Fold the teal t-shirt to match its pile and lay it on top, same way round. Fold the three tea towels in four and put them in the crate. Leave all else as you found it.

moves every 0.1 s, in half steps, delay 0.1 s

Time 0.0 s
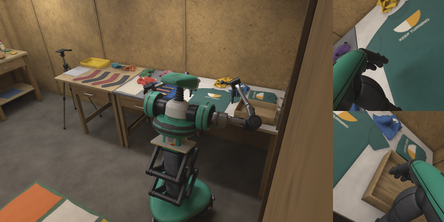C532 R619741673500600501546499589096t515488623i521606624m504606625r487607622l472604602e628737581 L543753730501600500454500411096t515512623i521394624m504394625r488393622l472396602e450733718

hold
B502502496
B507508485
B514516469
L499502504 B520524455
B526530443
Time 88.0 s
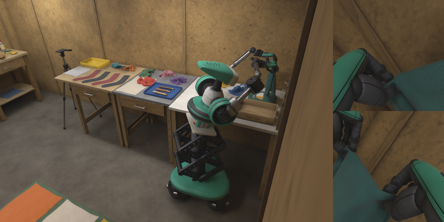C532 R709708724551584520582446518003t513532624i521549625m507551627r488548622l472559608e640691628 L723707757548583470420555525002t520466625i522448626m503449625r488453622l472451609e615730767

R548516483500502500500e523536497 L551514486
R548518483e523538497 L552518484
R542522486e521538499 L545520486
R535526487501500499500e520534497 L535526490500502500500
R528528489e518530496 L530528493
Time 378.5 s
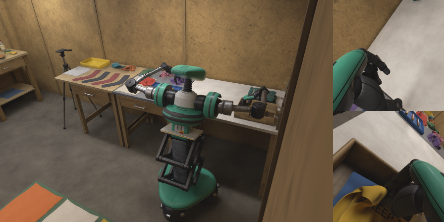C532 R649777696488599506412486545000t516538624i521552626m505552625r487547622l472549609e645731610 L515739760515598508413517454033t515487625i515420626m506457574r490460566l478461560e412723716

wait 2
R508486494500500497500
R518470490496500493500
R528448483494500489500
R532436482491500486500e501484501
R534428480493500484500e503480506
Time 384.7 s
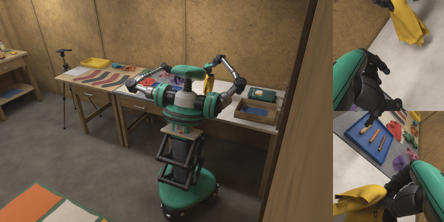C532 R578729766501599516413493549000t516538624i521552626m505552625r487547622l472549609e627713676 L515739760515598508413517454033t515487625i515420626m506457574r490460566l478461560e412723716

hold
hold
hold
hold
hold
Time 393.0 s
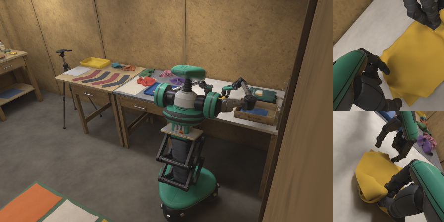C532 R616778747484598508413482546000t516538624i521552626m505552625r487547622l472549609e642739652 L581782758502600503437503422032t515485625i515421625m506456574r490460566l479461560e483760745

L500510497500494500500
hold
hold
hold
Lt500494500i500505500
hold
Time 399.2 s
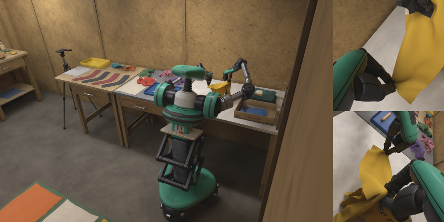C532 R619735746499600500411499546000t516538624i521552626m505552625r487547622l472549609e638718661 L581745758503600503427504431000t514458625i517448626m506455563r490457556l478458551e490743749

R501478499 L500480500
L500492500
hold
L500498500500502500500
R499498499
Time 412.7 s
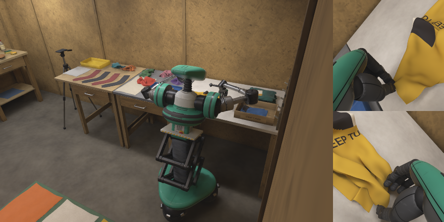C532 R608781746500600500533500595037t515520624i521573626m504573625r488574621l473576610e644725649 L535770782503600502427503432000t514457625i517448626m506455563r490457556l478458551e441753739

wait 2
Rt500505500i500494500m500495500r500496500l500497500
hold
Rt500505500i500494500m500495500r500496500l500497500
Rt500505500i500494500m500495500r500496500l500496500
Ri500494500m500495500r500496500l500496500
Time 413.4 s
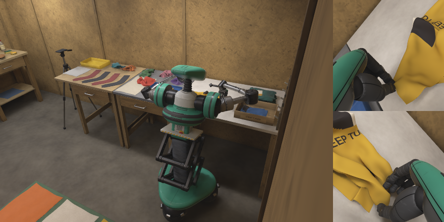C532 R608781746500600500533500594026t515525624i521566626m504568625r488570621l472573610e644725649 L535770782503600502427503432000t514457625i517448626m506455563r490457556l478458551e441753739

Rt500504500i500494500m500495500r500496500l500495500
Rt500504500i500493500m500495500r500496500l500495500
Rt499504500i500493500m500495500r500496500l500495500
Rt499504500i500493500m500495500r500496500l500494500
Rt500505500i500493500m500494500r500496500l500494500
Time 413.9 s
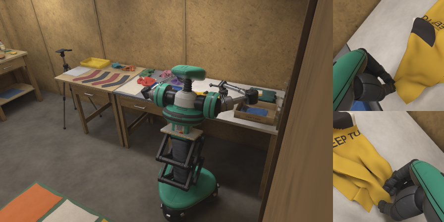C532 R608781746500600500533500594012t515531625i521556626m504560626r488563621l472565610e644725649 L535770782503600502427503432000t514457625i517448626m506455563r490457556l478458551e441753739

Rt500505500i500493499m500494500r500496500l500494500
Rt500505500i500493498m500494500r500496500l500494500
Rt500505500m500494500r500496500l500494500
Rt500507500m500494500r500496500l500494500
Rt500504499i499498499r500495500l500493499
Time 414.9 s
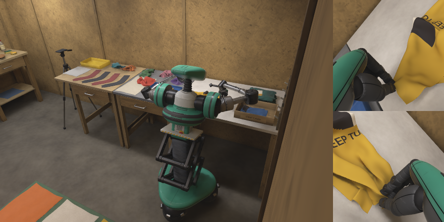C532 R608781746500600500533500594000t515535626i522549625m504552627r487547622l473549609e644725649 L535770782503600502427503432000t514457625i517448626m506455563r490457556l478458551e441753739

Rm501487493
hold
Rt505538482
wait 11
R504484496503500500500 L501492501501494499500
R510464496504500499500 L503482503501488499500
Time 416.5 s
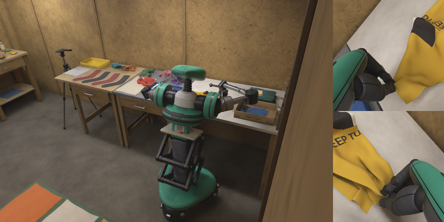C532 R608781746500600500533500594000t514535626i522549625m501551627r487547622l473549609e644725648 L535770782503600502427503432000t514457625i517448626m506455563r490457556l478458551e441753739

R517440494506502497500 L507470504503482497500
R523426494508502497500e503476477 L510460507504478499500
R527420496508500497500e503472475 L511454511506480497500
R527420499508500497500 L511450514507484496500
R527422501510500496500 L511448517507488496500
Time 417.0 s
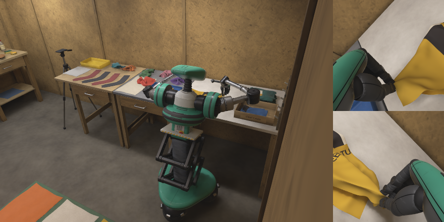C532 R614765745502600506533494594000t514535626i522549625m501551627r487547622l473549609e645719642 L538761784505600506439507421000t514458625i517448626m506455563r490457556l478458551e446751742

R528422506513500496500 L514442520508494494500
R531422511513500496500 L516436524510498493500
R531424517513500496500 L516430527511500491500
R534426523514500494500t505538483e497480497 L517424531514500491500
R535428527516500493500 L520424534514500491500
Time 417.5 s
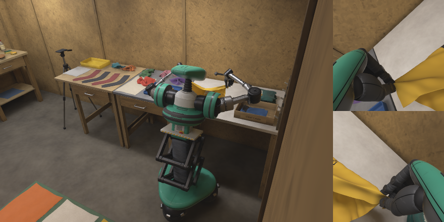C532 R621745748506598517533482593000t514535626i522549625m501551627r487547622l473549609e645716640 L541746790510599514442517420000t514458625i517449626m506455563r490457556l478458551e453747746

R537430531517500494500 L521426538514500489500
R537436534516500496500 L523430540514500489500
R537438539517500494500 L524434544514500489500
R538442541517500494500 L524440547516498490500
R537444545518500493500 L527446552516498490500
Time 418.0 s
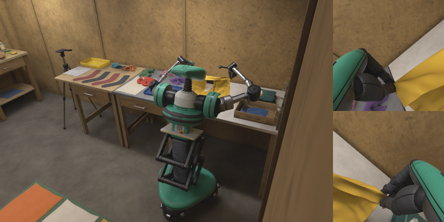C532 R631728758510595530532468589000t514536626i522550626m501552627r487547622l473549609e643713643 L548728801518595525444531423000t514458625i517449626m506455563r490457556l478458551e462741750

R538450547518502493500 L528452554516500490500
R531462542514500494500e492490523 L524462547513500490500e521484507
R526474534511500497500e493490516 L518474535511500491500
R513484518 L509484520
hold
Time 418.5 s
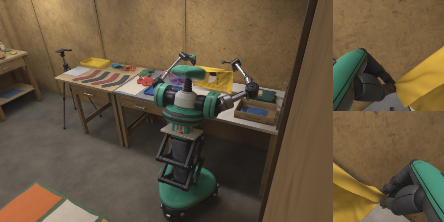C532 R639718769514590541530457585000t514536626i522550626m501552627r487547622l473549609e642711648 L554718813525590535447543427000t514458625i517449625m506455563r490457556l478458551e467737751

R500500497501500499500
L500500500
R500500500
L500500500
hold
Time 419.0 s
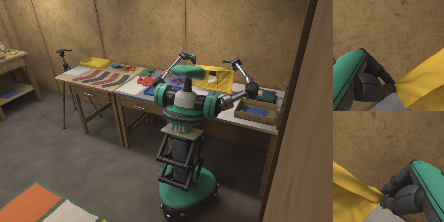C532 R639718769514590541530456585000t514536626i522550626m501552627r487547622l473549609e642711648 L554717813525590536447544427000t514458625i517449625m506455563r490457556l478458551e468737751

R499498499
hold
hold
hold
hold
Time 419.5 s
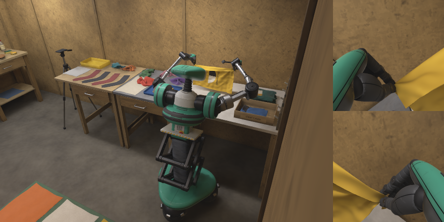C532 R639718769514590541530456585000t514536626i522550626m501552627r487547622l473549609e642711648 L554717813525590536447544427000t514458625i517449625m506455563r490457556l478458551e467737751

R499498499
hold
hold
hold
hold
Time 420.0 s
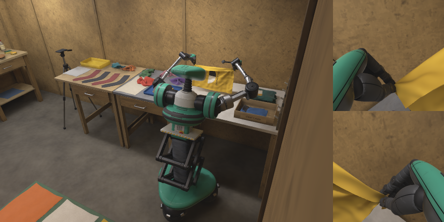C532 R639718769514590541530456585000t514536626i522550626m501552627r487547622l473549609e642711648 L554717813525590536447544427000t514458625i517449625m506455563r490457556l478458551e467737751

hold
hold
hold
hold
hold
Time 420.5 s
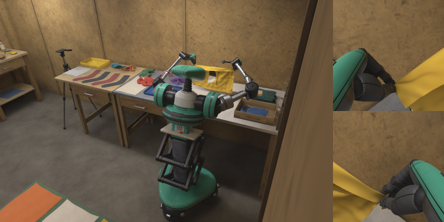C532 R639718769514590541530456585000t514536626i522550626m501552627r487547622l473549609e642711648 L554717813525590536447544427000t514458625i517449625m506455563r490457556l478458551e467737751

hold
hold
hold
hold
hold
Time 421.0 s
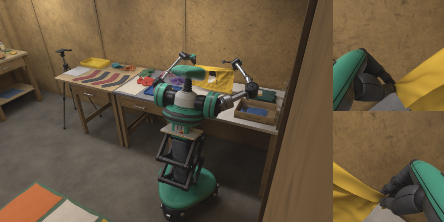C532 R639718769514590541530456585000t514536626i522550626m501552627r487547622l473549609e642711648 L554717813525590536447544427000t514458625i517449625m506455563r490457556l478458551e467737751

hold
hold
hold
hold
hold
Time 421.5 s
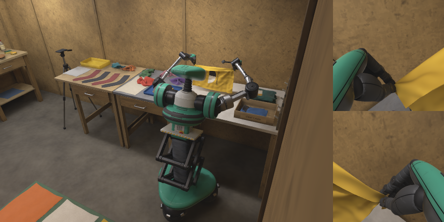C532 R639718769514590541530456585000t514536626i522550626m501552627r487547622l473549609e642711648 L554717813525590536447544427000t514458625i517449625m506455563r490457556l478458551e467737751

hold
hold
hold
hold
hold
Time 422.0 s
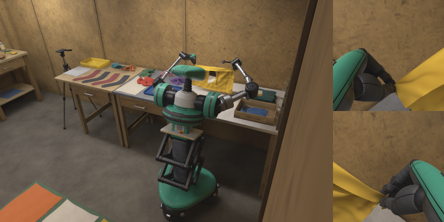C532 R639718769514590541530456585000t514536626i522550626m501552627r487547622l473549609e642711648 L554717813525590536447544427000t514458625i517449625m506455563r490457556l478458551e467737751

R503512503 L501512504
R506526508497500500500 L503526508497500500500
R507544510494500503500 L503544508494498503500
R503552506492500503500 L500554506493498504500
R497554492492500503500 L496556493492500506500
R490550479492500503500 L489550480490500504500
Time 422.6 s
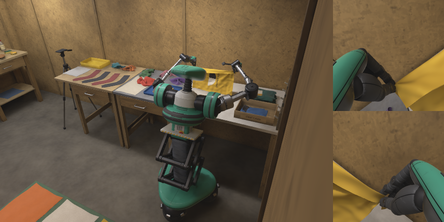C532 R640727770513592537530460587000t514536626i522550626m501552627r487547622l473549609e642714649 L554727815523592533447540425000t514458625i517449625m506455563r490457556l478458551e466742750

R482548465489500503500 L482546465490500507500
R477548458487500504500 L477548458489500509500
R476544456486500506500 L477546455489500509500
R479544456486500506500e506500475 L477546455489500509500
R477546458487500504500e506504475 L477544458489500509500
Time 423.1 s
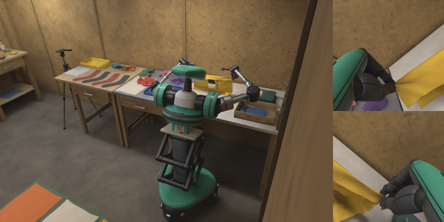C532 R635740761510595528532470590000t514536626i522550626m501552627r487547622l473549609e644717643 L549739805517595524445530422000t514458625i517449626m506455563r490457556l478458551e459747748

R479544459487500504500e506510477 L477544460489500509500
R477544460487500504500e504508482 L480544460489500509500
R479544462487500504500 L480544460489500509500
R479544459487500504500 L479544459489500509500
R479542459489500506500 L479542459490500507500
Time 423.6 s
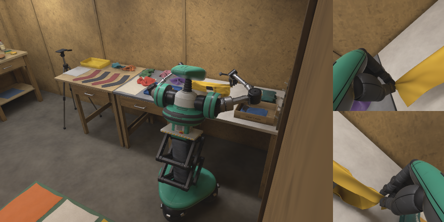C532 R630752750507598518533481592000t514536626i522550626m501552627r487547622l473549609e646719637 L544751795511598515444519420000t513458625i517449626m506455563r490457556l478458551e452750745

R477540458489500506500 L477542458490500507500e469504486
R477540458489500503500 L477540458490500507500
R477540458489500503500 L477538458490500507500
R477542458489500503500 L477540455489500506500
R477540455489500506500 L476540456490500507500
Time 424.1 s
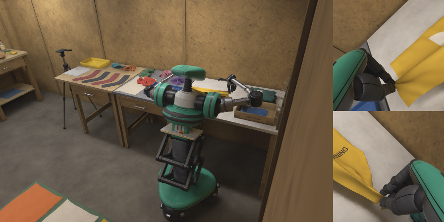C532 R624762739503600509534491594000t514536626i522550626m501551627r487547622l473549609e646722631 L538762783505600508443509419000t513458625i517449626m506455563r490457556l478458551e445752741

R476536456490500504500 L476538456490500507500
R474536455490500504500 L476536453490500507500
R476536453489500503500 L476536453490500507500
R474534452489498503500 L474534452490500507500
R474532452490498504500 L474532452490500507500
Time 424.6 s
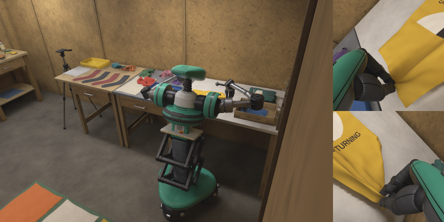C532 R618772727500600500534500594000t514536626i522550626m501551627r487547622l473549609e647725625 L532772771500600499443499418000t513457625i517448626m506455563r490457556l478458551e438753737

R474532452489500506500 L474530452492500506500
R476530453489500506500 L474530452492500506500
R477524460492500503500 L479522459492500506500
R483516469493500501500 L484516470
R491508483 L493506484497500503500
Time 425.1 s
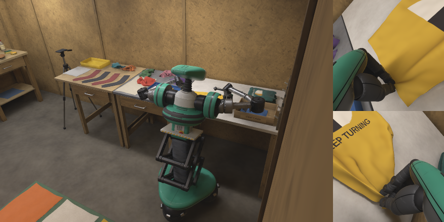C532 R612779715497600492533509594000t514536626i522550626m501551627r487547622l473549609e646727620 L526779760495600492443491419000t513457625i517448626m506455563r490457556l478458551e431752733

hold
L500500500
hold
L499500499499500501500
hold
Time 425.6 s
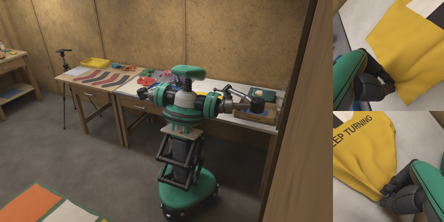C532 R611780714497599490533510594000t514536626i522550626m501551627r487547622l473549609e646727620 L525780759494599492443490419000t513457625i517448626m506455563r490457556l478458551e431752733

hold
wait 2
R504486507503500500500 L503486508501500499500
R509470517504500499500e500486508 L509470517504502496500
R514452528508500497500 L514452528508502494500
R518442535510500496500 L518442535510500493500
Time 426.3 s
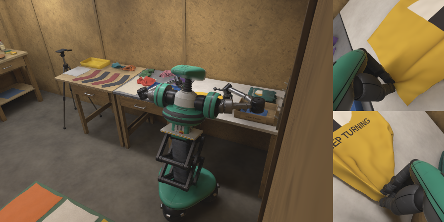C532 R612776716497600492533508594000t514536626i522550626m501551627r487547622l473549609e646725621 L526776761496600493442492419000t513457625i517448626m506455563r490457556l478458551e433751734

R521436538513500496500 L521436541510500493500e528490523
R523434540513500496500 L521436541510500493500
R523434542513500496500 L521438541510500493500
R523438542513500496500 L521438541511500491500
R523438542513500496500 L521438544513500493500
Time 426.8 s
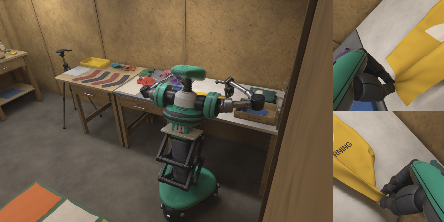C532 R618760727501600503533497594000t514536626i522550626m501551627r487547622l473549609e646721626 L532760771502600502442502419000t513458625i517449626m506455563r490457556l478458551e441749740

R523440542513500496500 L524438544513500493500
R523440542514500494500 L524440544511500491500
R524438544514500494500e499480518 L524440544511500491500
R524436544514500494500 L523438545513500490500
R523438545514500494500 L523438545513500490500
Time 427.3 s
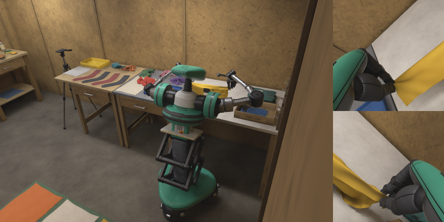C532 R624745738505599514533485593000t514536626i522550626m501551627r487547622l473549609e646717631 L538744783508599511442514420000t513458625i517449626m506455563r490457556l478458551e450746745

R524440547516500496500 L523438545513500490500
R526440545516500496500 L524440547514500491500
R527444547514500494500 L526444548514498491500
R527446549514500494500 L527448549513498490500i506531483
R527452552514500494500e493484530 L527452552513500490500e527480510
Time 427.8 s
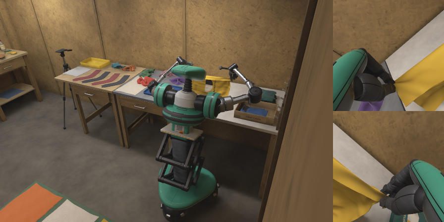C532 R630730751509596526532473591000t514536626i522550626m501552627r487547622l473549609e644714639 L544729796515596522444527422000t513458625i517449625m506455563r490457556l478458551e459742749

R528456554516500496500e492486528 L527456555513500490500
R530462555516500496500e492488531 L528462556514500491500
R533466558514500494500 L531466559513500490500
R534468562514502494500 L534468562513500490500
R533472561514502494500 L531472562513500490500
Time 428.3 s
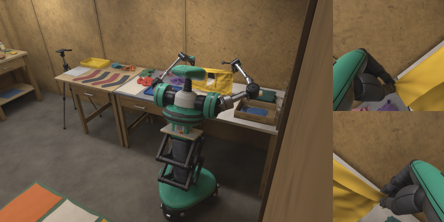C532 R638719766513592537530461587000t514536626i522550626m501552627r487547622l473549609e642711649 L552719811523592531446539425000t513458625i517449625m506455563r490457556l478458551e468737751

R527480552513500496500 L527480552513500493500
R521488538510500496500 L520486540508500494500
R511492520 L511492520
R506496506 L503496506503498497500
L500498500
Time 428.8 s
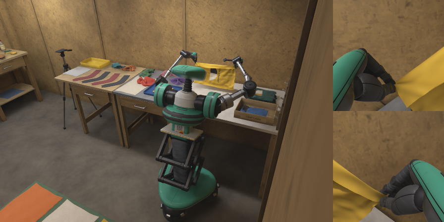C532 R644715776515589543529454584000t514536626i522550626m501552627r487547622l473549609e639711655 L557715821527589537448545428000t513458625i517449625m506455563r490457556l478458551e473735752

hold
hold
hold
hold
R499498499
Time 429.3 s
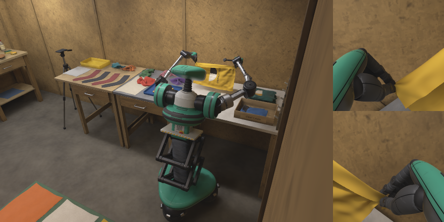C532 R644715776516589544529454584000t514536626i522550626m501552627r487547622l473549609e640711654 L558715821527589538448546428000t513458625i517449625m506455563r490457556l478458551e473735752

hold
hold
hold
hold
hold
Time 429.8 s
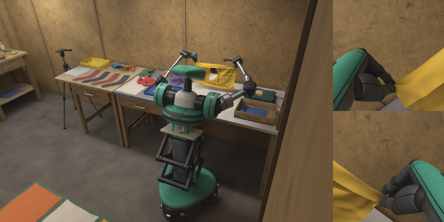C532 R644715776516589544529454584000t514536626i522550626m501552627r487547622l473549609e640711654 L557715821527589538449546428000t513458625i517449625m506455563r490457556l478458551e473735752

hold
hold
hold
hold
hold
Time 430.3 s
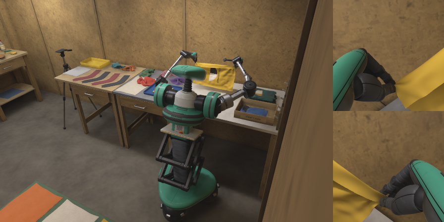C532 R644715776516589544529454584000t514536626i522550626m501552627r487547622l473549609e640711654 L557715821527589538449546428000t513458625i517449625m506455563r490457556l478458551e473735752

hold
hold
hold
hold
hold
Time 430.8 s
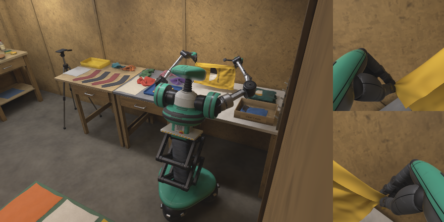C532 R644715776516589544529454584000t514536626i522550626m501552627r487547622l473549609e640711654 L557715821527589538449546428000t513458625i517449625m506455563r490457556l478458551e473735752

hold
hold
hold
hold
hold
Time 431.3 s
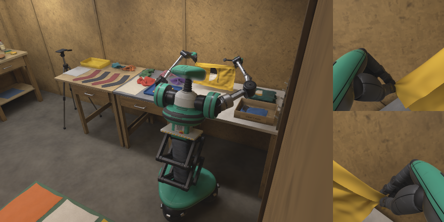C532 R644715776516589544529454584000t514536626i522550626m501552627r487547622l473549609e640711654 L557715821527589538449546428000t513458625i517449625m506455563r490457556l478458551e473735752

hold
hold
hold
hold
hold
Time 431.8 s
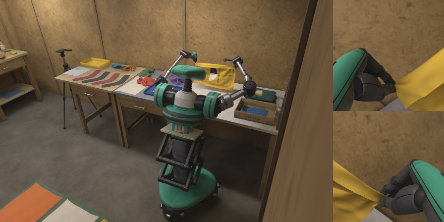C532 R644715776516589544529454584000t514536626i522550626m501552627r487547622l473549609e640711654 L557715821527589538449546428000t513458625i517449625m506455563r490457556l478458551e473735752

hold
hold
hold
hold
R499514496 L499514496
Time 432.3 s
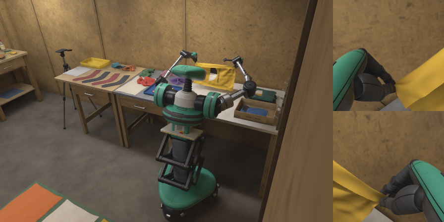C532 R644715776516589544529454584000t514536626i522550626m501552627r487547622l473549609e640711654 L557715821527589538449546428000t513458625i517449625m506455563r490457556l478458551e473735752

R494530492499500501500 L494528492499500501500
R487540476494500503500 L487538479497500503500
R480536460492500503500e513504465 L480534463493500504500
R472530446487500504500 L472530446489500509500
R466524438484500507500 L466524435484500510500e463504494
